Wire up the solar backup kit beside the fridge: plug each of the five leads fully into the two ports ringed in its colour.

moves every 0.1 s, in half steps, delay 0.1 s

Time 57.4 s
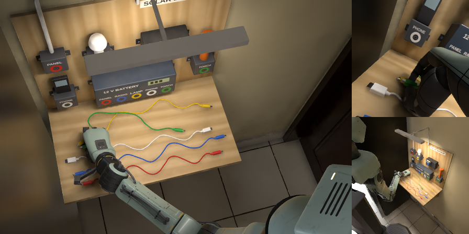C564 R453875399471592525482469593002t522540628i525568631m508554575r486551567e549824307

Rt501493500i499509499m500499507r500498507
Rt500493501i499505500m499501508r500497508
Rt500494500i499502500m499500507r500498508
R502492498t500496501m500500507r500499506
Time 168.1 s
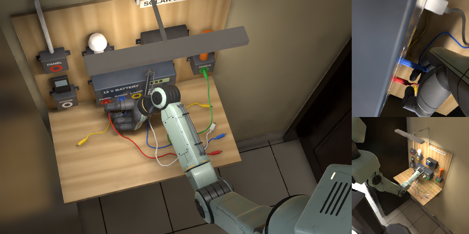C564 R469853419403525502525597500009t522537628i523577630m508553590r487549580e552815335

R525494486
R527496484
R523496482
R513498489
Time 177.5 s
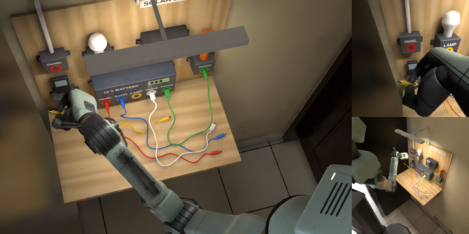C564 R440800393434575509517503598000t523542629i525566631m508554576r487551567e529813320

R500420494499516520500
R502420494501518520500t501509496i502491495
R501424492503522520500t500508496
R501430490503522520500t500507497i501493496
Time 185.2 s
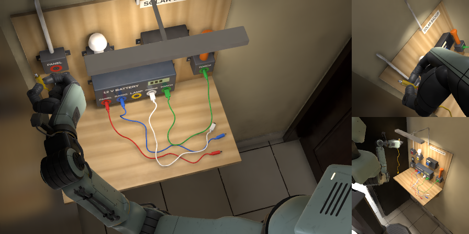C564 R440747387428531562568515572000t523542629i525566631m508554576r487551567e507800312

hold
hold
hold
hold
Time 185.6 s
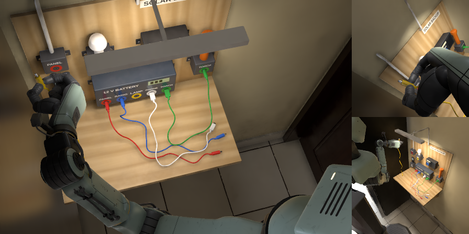C564 R440747387428531562568515572000t523542629i525566631m508554576r487551567e507800312

R518514505500502500500
R541528509500504498500
R559530512500508498500
R571526515500510498500
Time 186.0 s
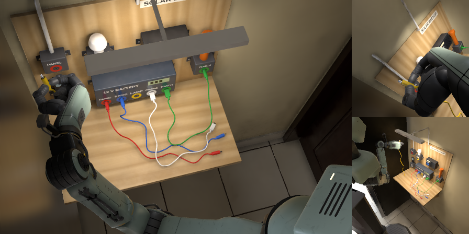C564 R444750388429532563569514571000t523542629i525566631m508554576r487551567e510803312

R575526517498508496500i501494497
R575528515496508496500
R573530515494506498500
R571534515494502498500t501507497i502493496
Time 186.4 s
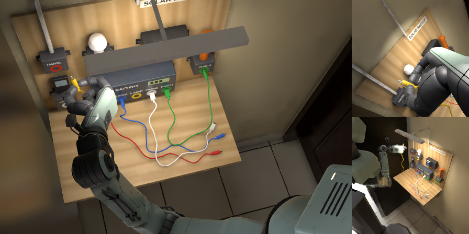C564 R461756391434534566574514566000t523542629i525566631m508554576r487551567e519809313

R571538513492500499500t500506497
R569544513490496499500i501494497
R561552516486492497500t501506497i501493496
R553558518482488495500i500494497
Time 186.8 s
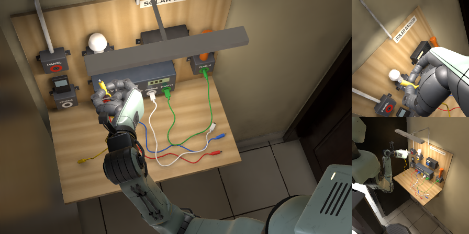C564 R479767394433540562572518567000t523542629i525566631m508554576r487551567e534817314

R548562523478486496500i501493496
R546562523478484496500i501494497
R547560515482490495500t500505498
R546562505483494493500t500506497i501493496
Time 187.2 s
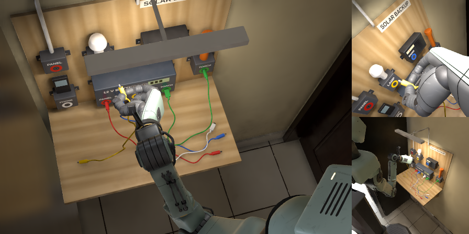C564 R489781398428550547565527571000t523542629i525566631m508554576r487551567e546821316

R540566503479494491500t500507497i501492496
R532568506477492494500t500506497i501493496
R527566506478490496500t501507497i502492496
R522556504480490497500i501493496
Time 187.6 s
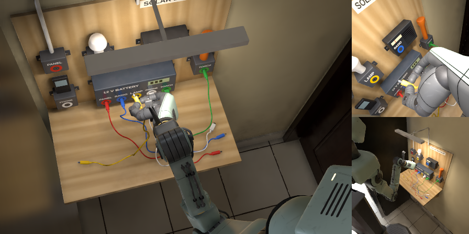C564 R498797398428560534563535570000t523542629i525566631m508554576r487551567e554823314

R514530501i502492496
R504508500t500506497i501493496
Rt500505498i501494497
Ri500495497
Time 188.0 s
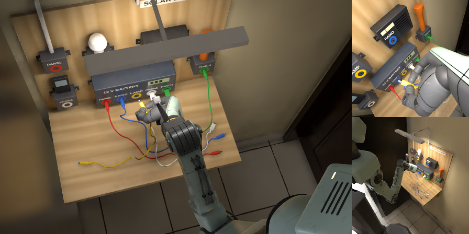C564 R500802399427562528560540569000t523542629i525566631m508554576r487551567e556824314

hold
R500504502498502498500
R499522510497506492500
R495544520495512482500
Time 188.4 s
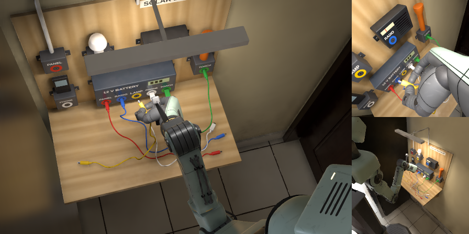C564 R500803399428563528561540568000t523542629i525566631m508554576r487551567e556824314

R492562529490518475500
R490570533490522471500i501494497
R490574535492522471500t500506497i501493496
R493572537494520470500t501507496i502492495
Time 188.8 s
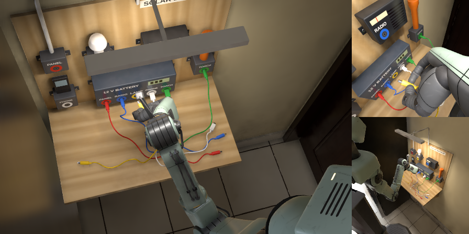C564 R499818406447578532577530556000t523542629i525566631m508554576r487551567e549821317

R493570537498518470500t501509496i502491495
R490570535502516470500t501510495i502490494
R492566529496518470500i502489494
R493560521490520471500
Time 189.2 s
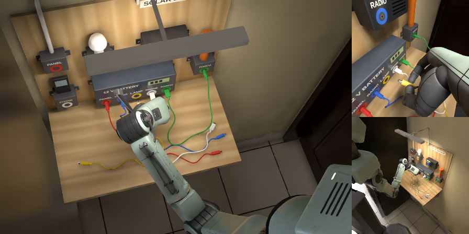C564 R499835414471589536589512544000t523542629i525566631m508554576r487551567e542818321

R497548512484522471500
R500538502480524473500
R500532500482524475500
R498530504484522479500
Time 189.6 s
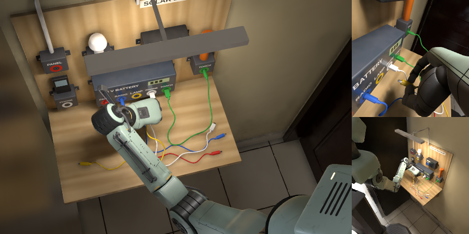C564 R499845416494596528596498529000t523542629i526565631m508554576r487551567e534812328

R498532506487516485500
R499534508491508493500
R499526508498504498500
R500510502500502500500
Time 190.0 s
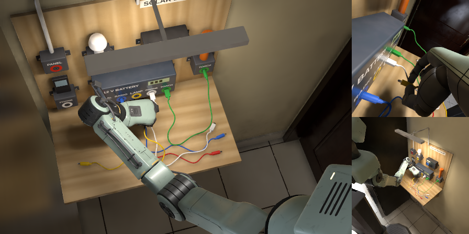C564 R499852417508598519598488517000t523542629i526565631m508554576r487551567e526804336

Rt501509496i501491495
R500498500t500506497i500494496
Rt500505498i500495497
hold
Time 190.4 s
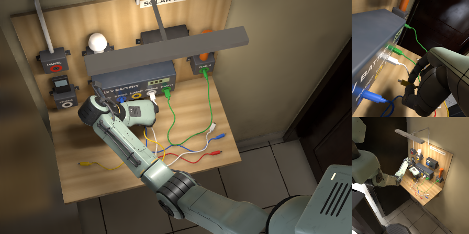C564 R499854417509598519598488517000t523542629i526565631m508554576r487551567e526804336

R500500502500498500500
R497500512502498498500
R494500523506496496500
R490500531508496495500
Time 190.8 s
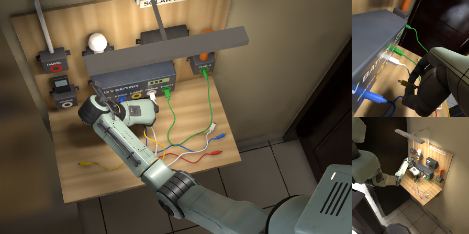C564 R499854419510597520598487518000t523542629i525566631m508554576r487551567e525802338

R490502531506496498500
R492498529
R496498522502498500500
R495498516i501494497
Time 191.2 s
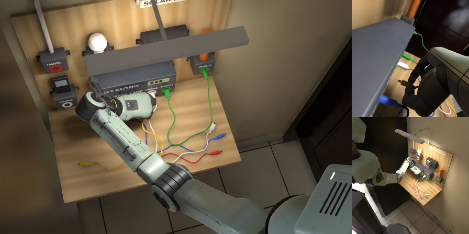C564 R497854426511597524597484520000t523542629i525566631m508554576r487551567e522798341

R497500512
R497500510
R497500510
R497500508
